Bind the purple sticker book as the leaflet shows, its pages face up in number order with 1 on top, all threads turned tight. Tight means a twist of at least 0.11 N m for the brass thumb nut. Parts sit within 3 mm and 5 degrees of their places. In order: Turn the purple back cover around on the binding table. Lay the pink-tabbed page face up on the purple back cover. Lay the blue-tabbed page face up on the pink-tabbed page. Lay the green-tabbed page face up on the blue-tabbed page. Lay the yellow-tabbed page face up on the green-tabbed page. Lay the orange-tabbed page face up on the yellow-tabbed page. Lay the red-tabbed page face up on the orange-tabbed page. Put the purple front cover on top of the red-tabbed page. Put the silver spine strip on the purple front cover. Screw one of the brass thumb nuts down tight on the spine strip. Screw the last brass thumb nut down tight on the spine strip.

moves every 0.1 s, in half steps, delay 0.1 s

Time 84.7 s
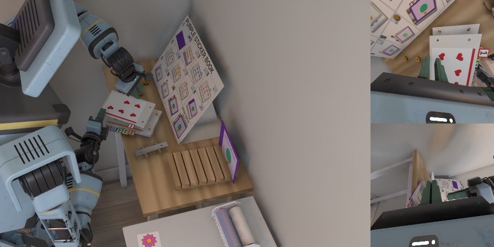C547 R432819558516498599508400497002e424832428 L464811570524594522449532420013e392738604

R523502493502498499500
R523504493
R519506494
R511508495
R504510498
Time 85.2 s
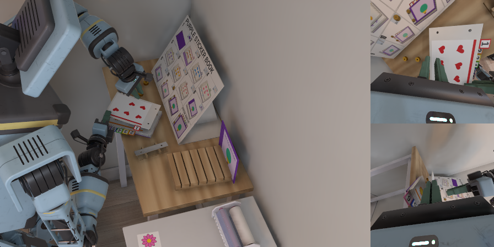C547 R437820557515497599508400496002e428831426 L464811570524594522449532420013e392738604

R502512499
R500510500
R500510500
R500510500
R500508500
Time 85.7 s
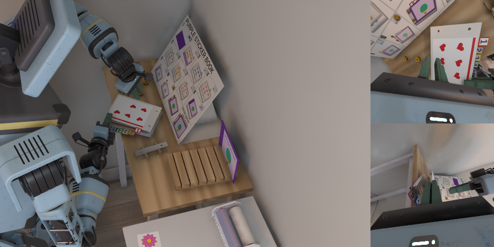C547 R438823556515497599508400496002e427832425 L464811570524594522449532420013e392738604

R500504500
R500502500
hold
hold
R500502500
R500504500
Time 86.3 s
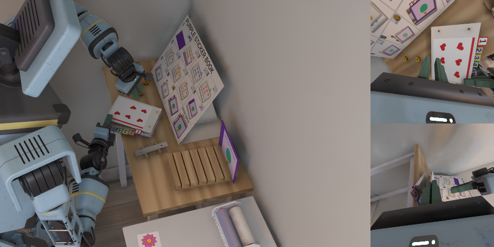C547 R438824556515497599508400496002e426832425 L464811570524594522449532420013e392738604

R500506500
R500506500500500500510
R500504500500500500509
R500500500
hold
